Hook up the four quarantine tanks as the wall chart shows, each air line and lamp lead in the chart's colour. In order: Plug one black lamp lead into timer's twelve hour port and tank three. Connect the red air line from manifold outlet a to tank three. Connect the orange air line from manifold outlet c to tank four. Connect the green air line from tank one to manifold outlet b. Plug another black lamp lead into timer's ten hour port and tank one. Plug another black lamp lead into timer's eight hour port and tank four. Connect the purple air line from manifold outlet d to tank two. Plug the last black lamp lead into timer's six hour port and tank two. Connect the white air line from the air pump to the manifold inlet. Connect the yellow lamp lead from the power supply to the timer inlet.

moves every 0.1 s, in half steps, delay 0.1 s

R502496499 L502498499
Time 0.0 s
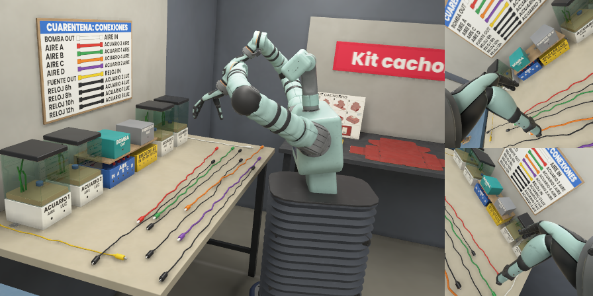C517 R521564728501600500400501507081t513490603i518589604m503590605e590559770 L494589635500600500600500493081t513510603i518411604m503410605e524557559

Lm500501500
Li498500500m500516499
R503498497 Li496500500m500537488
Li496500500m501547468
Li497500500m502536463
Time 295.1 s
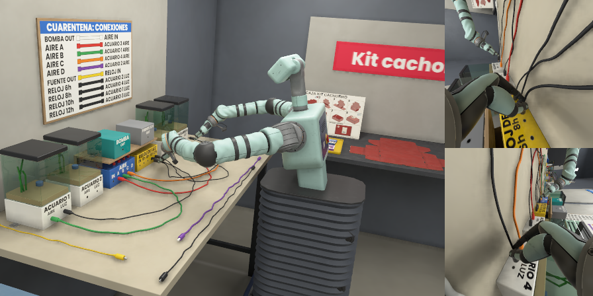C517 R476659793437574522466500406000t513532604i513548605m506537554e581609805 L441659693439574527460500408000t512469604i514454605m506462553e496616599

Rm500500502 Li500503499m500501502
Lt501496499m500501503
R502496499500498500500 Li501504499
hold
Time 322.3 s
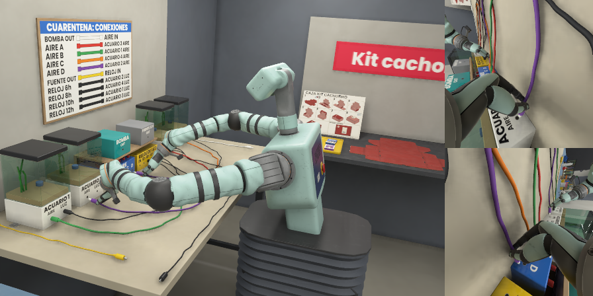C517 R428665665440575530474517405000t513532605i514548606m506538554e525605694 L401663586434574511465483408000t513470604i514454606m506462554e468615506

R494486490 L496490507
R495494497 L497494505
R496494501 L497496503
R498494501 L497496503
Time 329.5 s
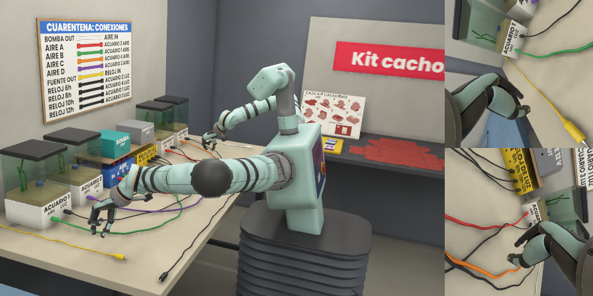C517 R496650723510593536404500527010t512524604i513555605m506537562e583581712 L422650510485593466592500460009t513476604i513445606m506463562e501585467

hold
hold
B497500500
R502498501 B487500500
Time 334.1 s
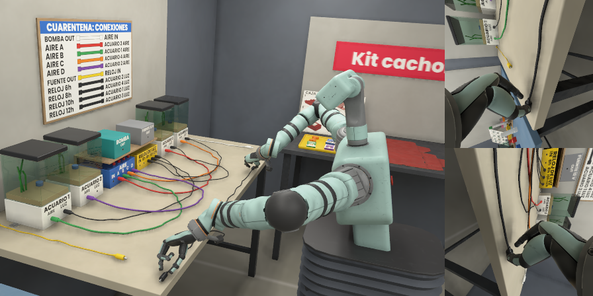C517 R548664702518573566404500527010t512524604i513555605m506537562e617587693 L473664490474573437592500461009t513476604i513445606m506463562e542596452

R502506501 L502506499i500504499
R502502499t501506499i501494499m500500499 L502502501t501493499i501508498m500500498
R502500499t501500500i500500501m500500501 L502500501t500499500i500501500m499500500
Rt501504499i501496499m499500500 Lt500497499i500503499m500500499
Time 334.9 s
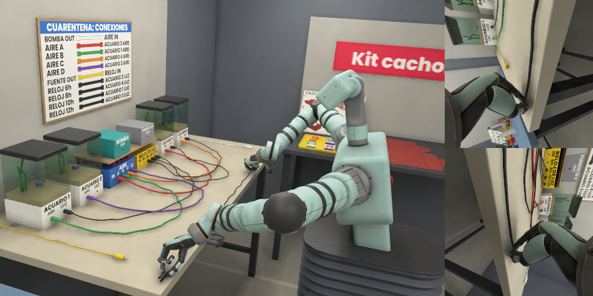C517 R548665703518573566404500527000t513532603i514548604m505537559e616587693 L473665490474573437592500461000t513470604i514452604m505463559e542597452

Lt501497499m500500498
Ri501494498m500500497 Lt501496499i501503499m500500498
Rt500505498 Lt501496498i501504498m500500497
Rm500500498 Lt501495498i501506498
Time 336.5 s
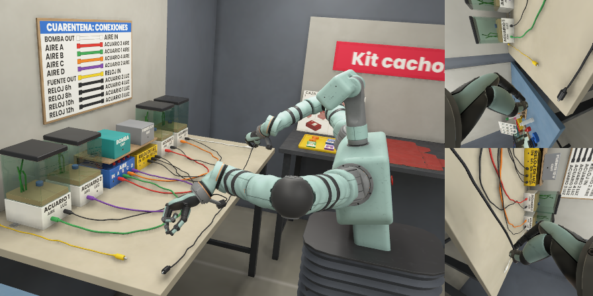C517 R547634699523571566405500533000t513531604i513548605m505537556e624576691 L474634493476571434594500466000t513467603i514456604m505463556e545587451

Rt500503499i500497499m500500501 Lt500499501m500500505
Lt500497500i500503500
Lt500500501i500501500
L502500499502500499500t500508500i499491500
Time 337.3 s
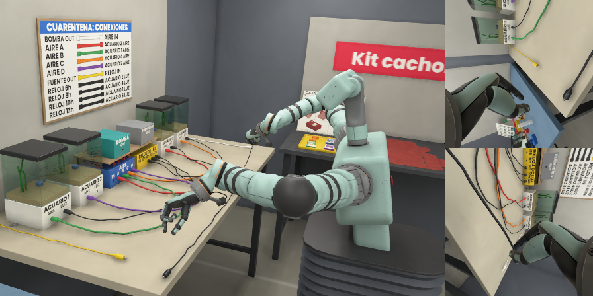C517 R547633699524571566406501533000t513531604i513547605m506537557e624576691 L474637493477576440594500465007t513475604i513447605m505463562e547587450

R502496499 L503544495525506490500
L503540495525506490500
L501534496523504492500
L501528496519504493500
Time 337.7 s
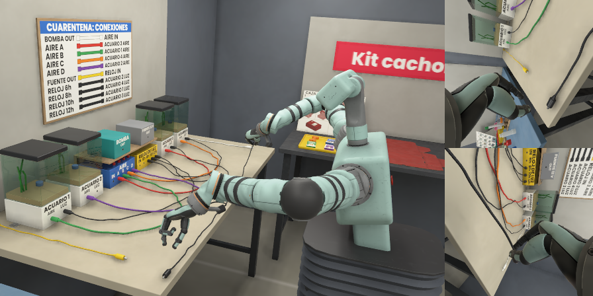C517 R547633699524571566406501533000t513531604i513547605m506537557e624576691 L474647493482588455592500461008t513476604i513446605m505463562e550587448

L503520497516504494500
L502514499511502497500
L502508499507500498500
hold
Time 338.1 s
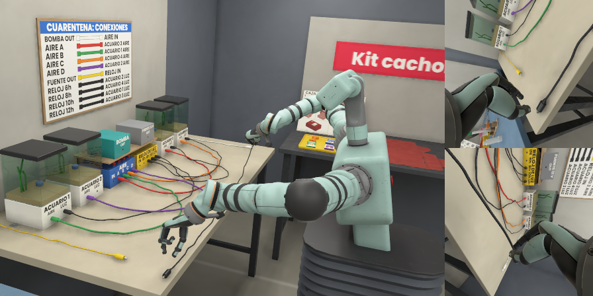C517 R547633699524571566406501533000t513531604i513547605m506537557e624576691 L474652492484592465591500459008t513476604i513446605m505463562e551587447

hold
L502498501
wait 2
L504500501498500501500
L504502501493500502500
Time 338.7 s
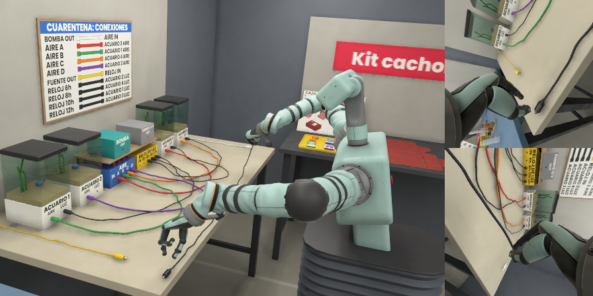C517 R547633699524571566406501533000t513531604i513547605m506537557e624576691 L474652492485593465592500460008t513476604i513446605m505463562e551587447

L503508503488500505500
L503514503483502508500
L503516503481502509500
L503516505481500509500
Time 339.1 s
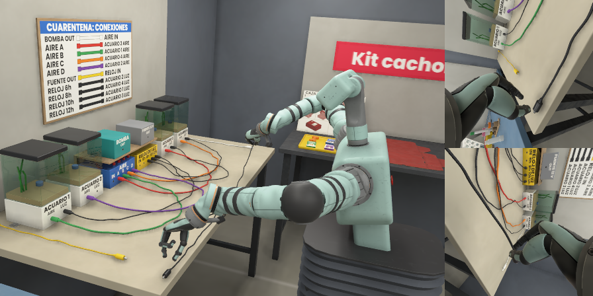C517 R547633699524571566406501533000t513531604i513547605m506537557e624576691 L475655493481588456591500459008t513476604i513446605m505463562e548590448

L505514503483500508500
L506514502484500506500
L504512501484500506500
L501512502486500507500
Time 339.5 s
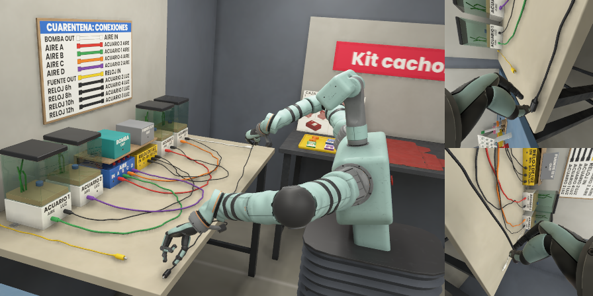C517 R547633699524571566406501533000t513531604i513547605m506537557e624576691 L475659493476580445591500459008t513476604i513446605m505463562e544594450

L501510502488500505500
L504508501490500506500
L504512501493500504500
L502514501
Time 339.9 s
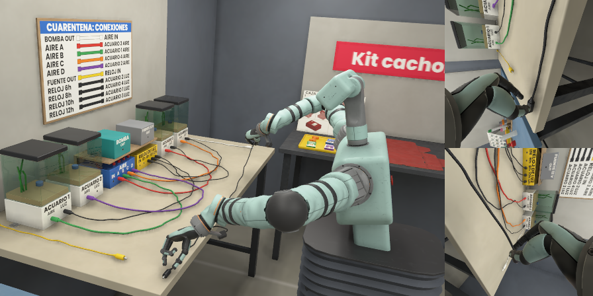C517 R547633699524571566406501533000t513531604i513547605m506537557e624576691 L475662493473574439591500459008t513476604i513446605m505463562e542597452

L502514501
L502512501t500498500i500502500
L502508499t500496499i500504499
L502502499498500499500t500498500i500502500
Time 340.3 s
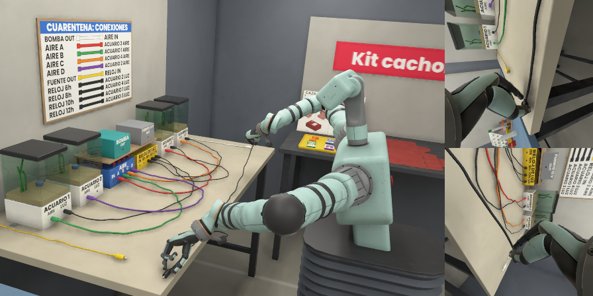C517 R547633699524571566406501533000t513531604i513547605m506537557e624576691 L475665493472574438591500459007t513475604i513447605m505463562e541599452

Lt500497499i500503499
L502498501t501494498i501506498m500500498
Lt501496499i501504499m500500497
Lt500498500i500501500
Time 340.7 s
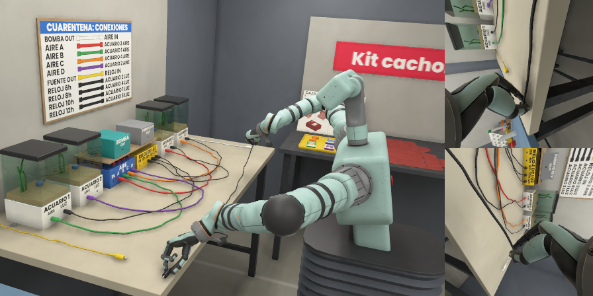C517 R547633699524571566406501533000t513531604i513547605m506537557e624576691 L475666493473573438591499459000t513470603i514452604m506463561e541599452

Lm500500497
hold
Lt500499500i500502500m500500498
hold
Lt500498500
Lt500497499i500503499
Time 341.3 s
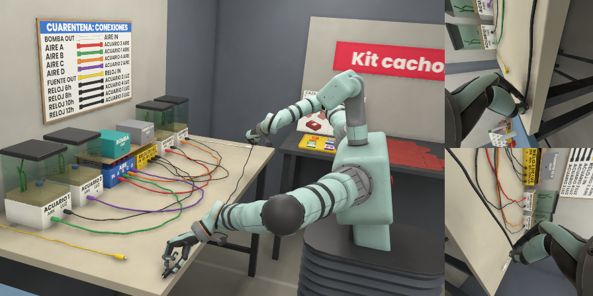C517 R547633699524571566406501533000t513531604i513547605m506537557e624576691 L475665493472573438591499459000t513470604i513452605m506463557e541599452

Lm500500499
Lt500497499
hold
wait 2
L502490499
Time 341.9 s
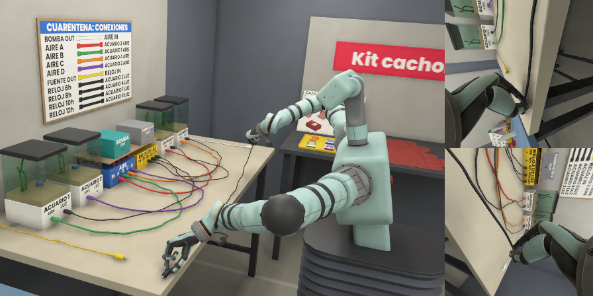C517 R547633699524571566406501533000t513531604i513547605m506537557e624576691 L475665493472573438591499459000t513469603i513452605m506463556e541599452

R501496496 L502478501
R500494494 L503460503499498502500t500498500
R502494494 L503442505
R504494499 L502424507499496502500
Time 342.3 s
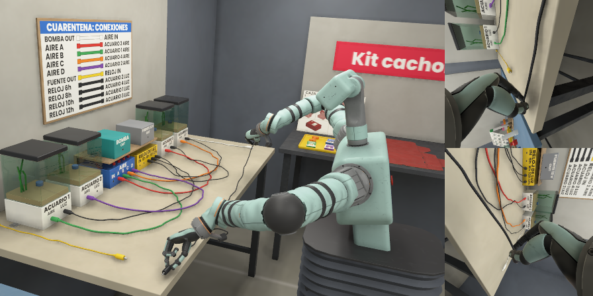C517 R546633699524571566406501533000t513531604i513547605m506537557e623576691 L475660494473573437592500460000t513470604i514453605m506463556e542596452

R507494506e498502499 L504414507498494501500e501468504
R508496508 L504414507496492501500
R508496508 L501422502
R504498507 L500438500498496499500t500497499
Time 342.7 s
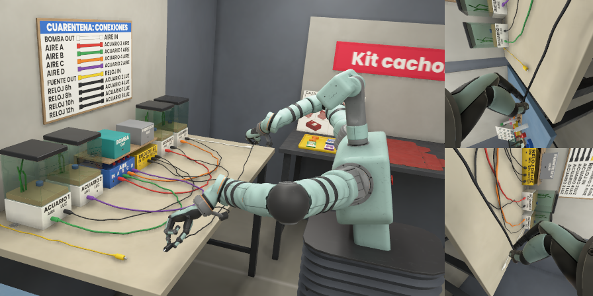C517 R548632700524571566406501533000t513531604i513547605m506537557e625576691 L476642495475572435593500464000t513470604i514453605m506463556e544589452

R503496505501500502500 L500452500498496501500
L499466498498496501500
L501478498m500500501
L501488498
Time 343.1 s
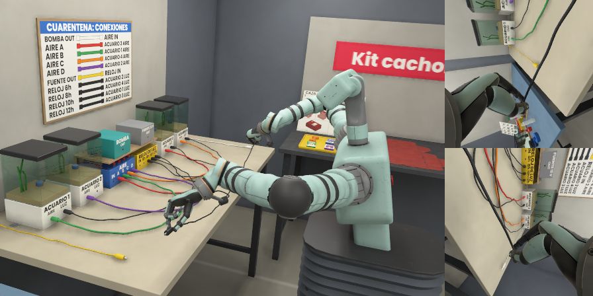C517 R548632701523571567406500533000t513531604i513547605m506537557e625576691 L475633495476571433594500466000t513469604i514453605m506463556e544587452

hold
R502498501 L502498499
hold
hold
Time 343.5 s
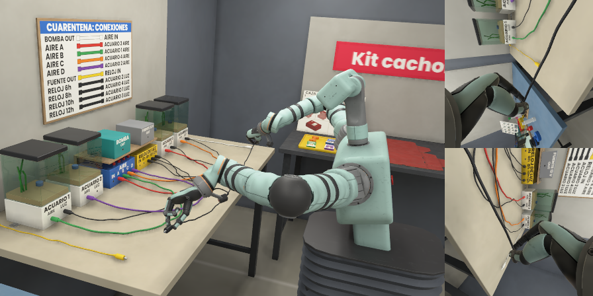C517 R548632701523571567406499533000t513531604i513547605m506537557e626576691 L475632495476571433594500466000t513469604i514453605m506463557e544587452

hold
hold
hold
B503500500
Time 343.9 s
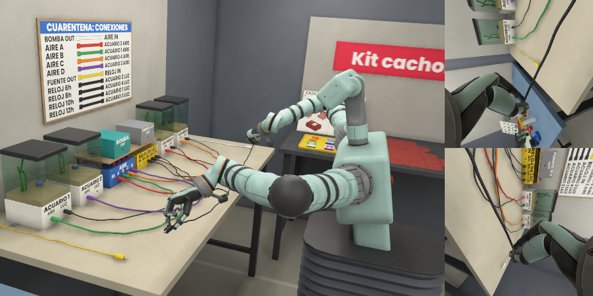C517 R548632701523571567406500533000t513531604i513547605m506537557e626576691 L475632495476571433594500466000t513469604i514453605m506463557e544587452

B512499500
R500498500 B523497500
B535495500
B545494500
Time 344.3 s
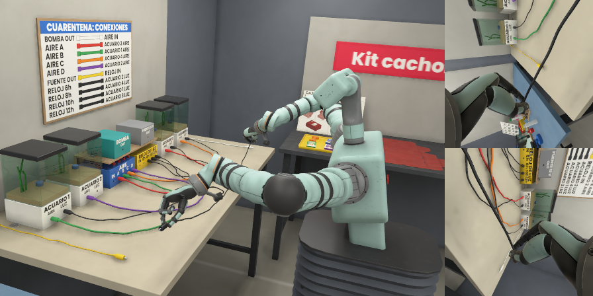C517 R540632705523571567406499533000t513531604i513547605m506537557e616576695 L467632499476571433594500466000t513469604i514453605m506463557e535587457

B552493500
B556493500
B557493500
B555493500
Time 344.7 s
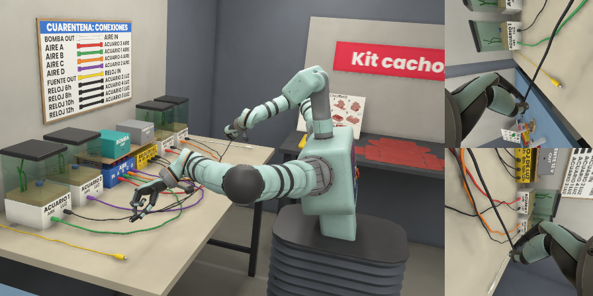C517 R520633715523571567406500533000t513531604i513547605m506537557e601576703 L447633509476571433594500466000t513469604i514453605m506463557e519587465

B551494500
B544494500
B535495500
B523497500
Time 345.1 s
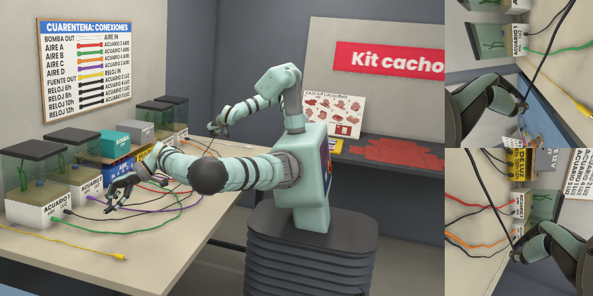C517 R499633726523571567406500533000t513531604i513547605m506537557e578576715 L427633520476571433594499466000t513469604i514453605m506463557e496587476

B511499500
hold
hold
hold
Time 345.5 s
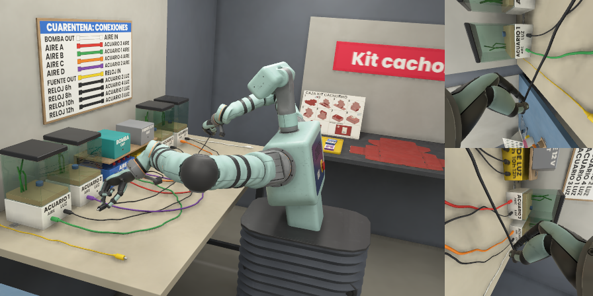C517 R498632726523571567406499533000t513531604i513547605m506537557e576576717 L426632520476571433594500466000t513469604i514453605m506463557e494587477

hold
hold
hold
hold
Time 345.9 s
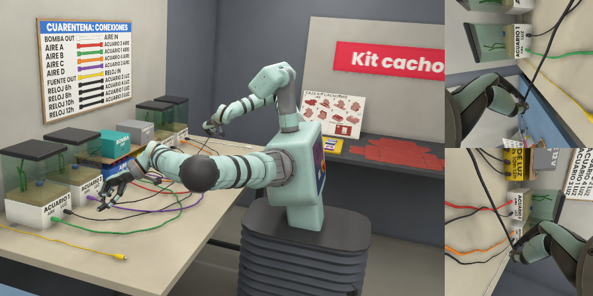C517 R497633727523571567406500533000t513531604i513547605m506537557e575576717 L424633521476571433594500466000t513469604i514453605m506463557e493587478

hold
hold
hold
hold
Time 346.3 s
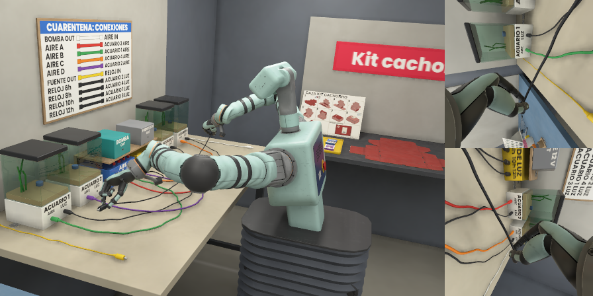C517 R497632726523571567406499533000t513531604i513547605m506537557e575576717 L425632520476571433594500466000t513469604i514453605m506463557e493587478

hold
hold
hold
Re497512503
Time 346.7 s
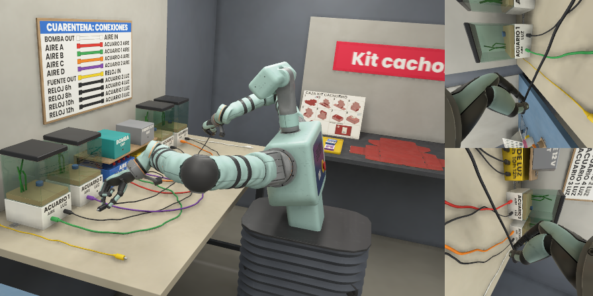C517 R497632726523571567406499533000t513531604i513547605m506537557e575576717 L425632520476571433594500466000t513469604i514453605m506463557e493587478

Re500526508
Re500528508
R502498501e500530508
Re498532508
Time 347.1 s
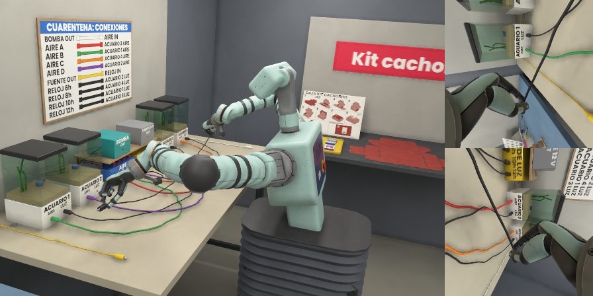C517 R497632726523571567406500533000t513531604i513547605m506537557e576582718 L425632520476571433594500466000t513469604i514453605m506463557e493587478

Re500534508
Re498536508
Re498538508
Re496538507
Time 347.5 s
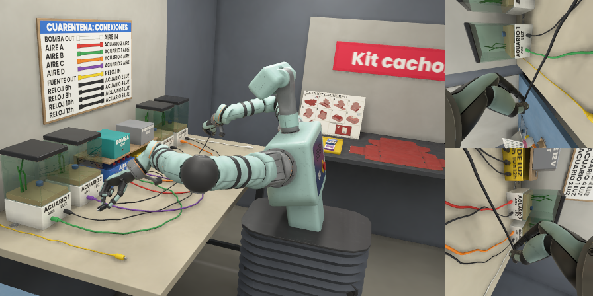C517 R497632726523571567406500533000t513531604i513547605m506537557e577589720 L425632520476571433594500466000t513469604i514453605m506463557e493587478

Re497544505 Lt501497500i500502500e495506503
Re497548505
hold
Rt500503499i500496499 Lt501496499i501504499
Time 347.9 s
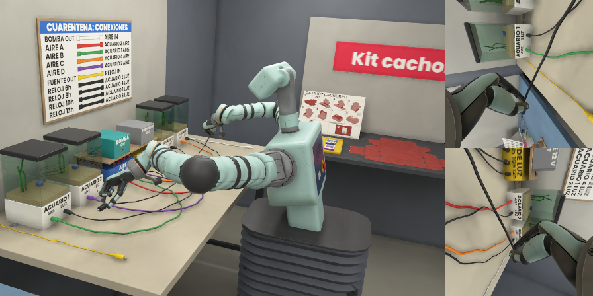C517 R497633726523571567406500533000t513531604i513547605m506537557e577597721 L425633520476571433594500466000t514469604i513452605m506463557e493588477

Ri500497499e498512501
hold
Lt499497499i500504499
hold
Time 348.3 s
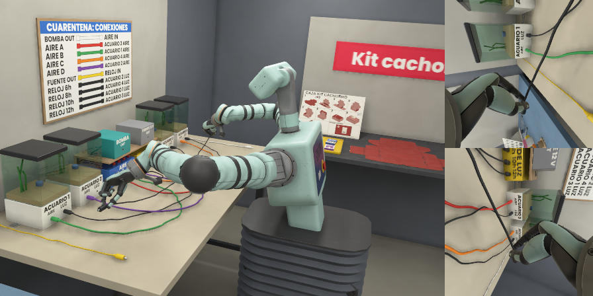C517 R497632726523571567406500533000t513531604i513547605m506537557e577598721 L425632520476571433594500466000t514469604i514452605m506463557e493588478

R497500497 L498500506
R489502493 L496502514
R476508487 L490508528
R460516479 L486516546
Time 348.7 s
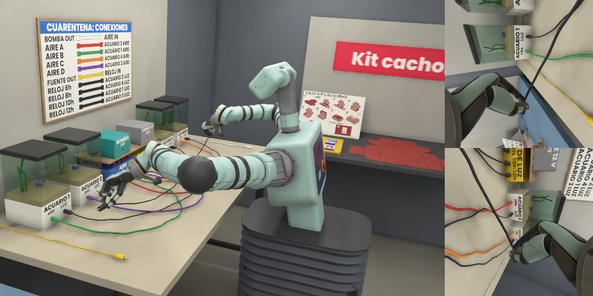C517 R494634725523571567406500533000t513531604i513547605m506537557e573601721 L424634524476571433594500466000t513469604i513453605m506463557e490589480

R444522470 L479522565
R432528461 L476526581e436532568
R433528457500492500500 L480526584500508500500e448528563
R443522458499480502500t501504499i501496499 L485522579502518501500t500495498i501505498m500500499e464526548
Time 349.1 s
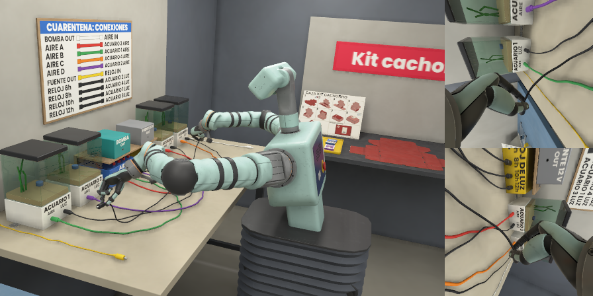C517 R482640718523571567405500532000t513531604i513547605m506537557e561609719 L419639538476571433594499466000t513469604i513453605m506463557e481594489

R458514462499470502500t501505498i501495498m500500499 L493514566501526502500t500494498i501506498
R473512470499466502500t501506498i501494498m500500498 L499512549502534501500t500493498i501507498m500500498
R478506473499464502500t500507498i501493498 L500508539502536501500t500492498i501508498m500500498
R480506476499464502500t500508498i501492497m500500498 L500508537502536501500t501491497i502509497m500500498
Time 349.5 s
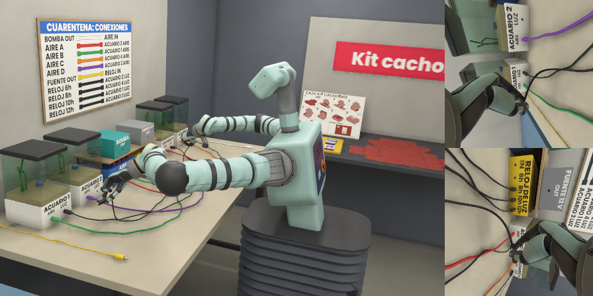C517 R471644710506571570400500508000t513532604i514547605m506537555e556613716 L416643553461571441583500444000t513468604i513453605m506463555e476599496

R480508476498464501500m500500498 L500508537502536501500i502510496m500500498
R480506476498464499500m500501498 L501506535502536499500t501490497
R480504474500466500500 L503506534502536499500m500499498
R482504474498466501500 L503504534502536501500
